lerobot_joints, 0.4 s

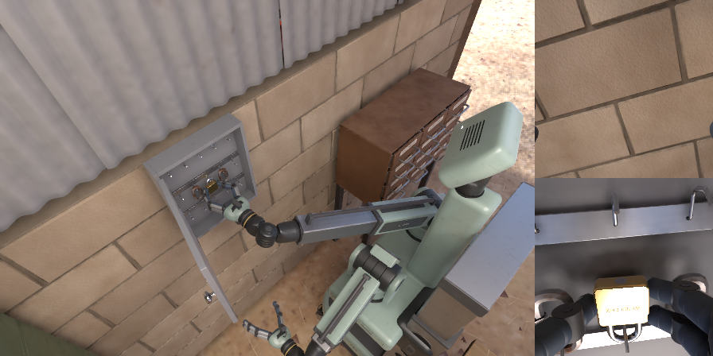R joints -67 108 259 -90 -60 -15, 540 450 1201, 98 10 16, -11 99 1, 34, tips 0 -27 145, 12 24 146, -12 24 146. L joints 93 60 10 85 -91 -50, 276 539 715, 100 -1 -7, -3 -94 -33, 126, tips 0 75 145, 12 -74 147, -12 -74 147. Torso joints 439. Camera -136 674 1992, 55 -36 -75, -65 -75 -11
{"right_j1.pos": -67.0, "right_j2.pos": 108.3, "right_j3.pos": 258.9, "right_j4.pos": -90.2, "right_j5.pos": -59.7, "right_j6.pos": -15.2, "right_grip.pos": 27, "right_thumb_x.pos": 0.0, "right_thumb_y.pos": -26.9, "right_thumb_z.pos": 145.0, "right_index_x.pos": 11.5, "right_index_y.pos": 23.9, "right_index_z.pos": 146.3, "right_middle_x.pos": -11.5, "right_middle_y.pos": 24.3, "right_middle_z.pos": 146.1, "left_j1.pos": 92.6, "left_j2.pos": 59.7, "left_j3.pos": 9.6, "left_j4.pos": 84.9, "left_j5.pos": -90.8, "left_j6.pos": -49.7, "left_grip.pos": 100, "left_thumb_x.pos": 0.0, "left_thumb_y.pos": 75.2, "left_thumb_z.pos": 145.4, "left_index_x.pos": 11.5, "left_index_y.pos": -74.1, "left_index_z.pos": 146.5, "left_middle_x.pos": -11.5, "left_middle_y.pos": -74.1, "left_middle_z.pos": 146.5, "t1.pos": 439.3}

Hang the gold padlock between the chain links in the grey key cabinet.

{"right_j1.pos": -67.0, "right_j2.pos": 108.1, "right_j3.pos": 258.7, "right_j4.pos": -90.1, "right_j5.pos": -59.7, "right_j6.pos": -15.1, "right_grip.pos": 28, "right_thumb_x.pos": 0.0, "right_thumb_y.pos": -29.2, "right_thumb_z.pos": 145.1, "right_index_x.pos": 11.5, "right_index_y.pos": 26.0, "right_index_z.pos": 146.4, "right_middle_x.pos": -11.5, "right_middle_y.pos": 26.4, "right_middle_z.pos": 146.1, "left_j1.pos": 92.6, "left_j2.pos": 59.7, "left_j3.pos": 9.7, "left_j4.pos": 84.9, "left_j5.pos": -90.7, "left_j6.pos": -49.7, "left_grip.pos": 100, "left_thumb_x.pos": 0.0, "left_thumb_y.pos": 75.2, "left_thumb_z.pos": 145.4, "left_index_x.pos": 11.5, "left_index_y.pos": -74.1, "left_index_z.pos": 146.5, "left_middle_x.pos": -11.5, "left_middle_y.pos": -74.1, "left_middle_z.pos": 146.5, "t1.pos": 439.1}
